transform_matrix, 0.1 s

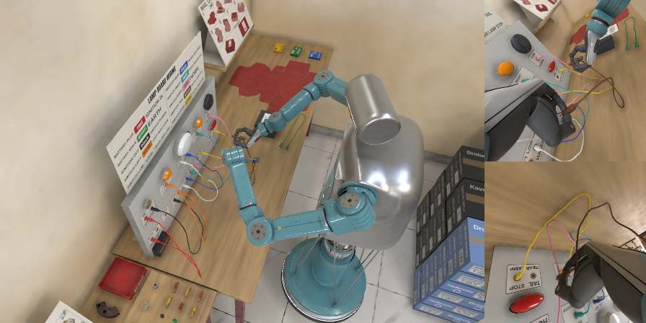R 599 -189 145, 100 2 -5, -5 71 -71, 1, tips 17 35 106, 19 56 109, 7 45 62. L 535 28 191, -1 0 -100, -62 78 1, 0, tips 18 -36 105, 19 -56 107, 6 -45 63. Base. Camera 200 877 1329, 20 -61 -77, -95 -32 0
right matrix: -0.021 -0.053 0.998 0.599 -0.709 0.705 0.023 -0.189 -0.705 -0.707 -0.052 0.145; gripper: 0.001; thumb: 0.017 0.035 0.106; index: 0.019 0.056 0.109; middle: 0.007 0.045 0.062
left matrix: -0.783 -0.622 -0.009 0.535 -0.622 0.783 0.000 0.028 0.007 0.006 -1.000 0.191; gripper: 0.000; thumb: 0.018 -0.036 0.105; index: 0.019 -0.056 0.107; middle: 0.006 -0.045 0.063
base: 0.000 0.000 0.000

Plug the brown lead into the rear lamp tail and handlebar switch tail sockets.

right matrix: -0.039 -0.034 0.999 0.644 -0.708 0.706 -0.004 -0.188 -0.705 -0.707 -0.052 0.112; gripper: 0.000; thumb: 0.020 0.055 0.094; index: 0.023 0.036 0.094; middle: 0.007 0.044 0.063
left matrix: -0.781 -0.624 -0.002 0.548 -0.624 0.781 -0.005 -0.008 0.005 -0.003 -1.000 0.191; thumb: 0.020 -0.049 0.098; index: 0.021 -0.044 0.100; middle: 0.006 -0.045 0.062
